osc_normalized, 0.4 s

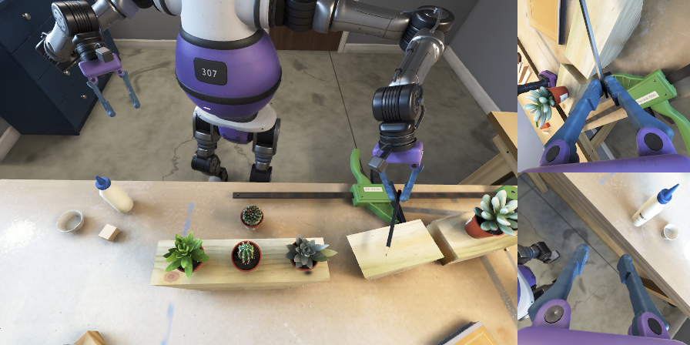R 432 -137 1067, 39 42 -82, 73 -68 0, 49. L 482 587 1029, 43 39 -81, -17 -85 -50, 5. Camera 830 340 1516, -54 -13 -83, -26 96 2

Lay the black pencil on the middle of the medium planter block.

[0.000, 0.002, 0.000, 0.000, 0.000, 0.000, 0.02, 0.239, 0.066, -0.154, -0.004, 0.001, 0.048, 1.00]
